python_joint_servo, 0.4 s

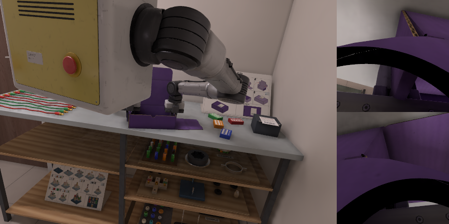R joints 66 19 -91 83 68 -78 34, 531 -49 21, 1 0 -100, 54 -84 0, 3. L joints 75 36 -110 113 66 -69 116, 409 134 22, 0 0 -100, 54 -84 0, 9. Torso joints 488. Base. Camera -369 -392 415, 87 36 -34, 41 -90 10
right.servo_j([1.158, 0.335, -1.596, 1.447, 1.193, -1.363, 0.588])
right.gripper.move(0.003)
left.servo_j([1.305, 0.626, -1.920, 1.973, 1.151, -1.207, 2.030])
left.gripper.move(0.009)
torso.move(0.488)
base.move(0.000, 0.000, 0.000)

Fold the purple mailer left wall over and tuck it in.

right.servo_j([1.161, 0.339, -1.596, 1.457, 1.193, -1.374, 0.602])
right.gripper.move(0.024)
left.servo_j([1.293, 0.623, -1.928, 1.960, 1.146, -1.199, 2.025])
left.gripper.move(0.007)
